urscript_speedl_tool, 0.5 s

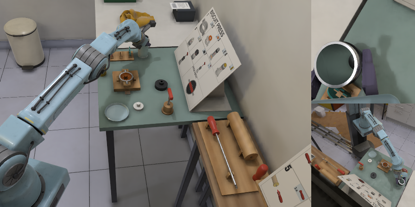R 28 806 1132, 48 69 54, 75 -1 -66, 56. Base. Camera 1690, 6 74 67, 100 -8 0

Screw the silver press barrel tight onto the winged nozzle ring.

speedl(in_tool([0.017, 0.000, -0.016, 0.00, 0.00, 0.00]), a=5)
rq_move(96)
set_base([0.000, 0.000, 0.000])
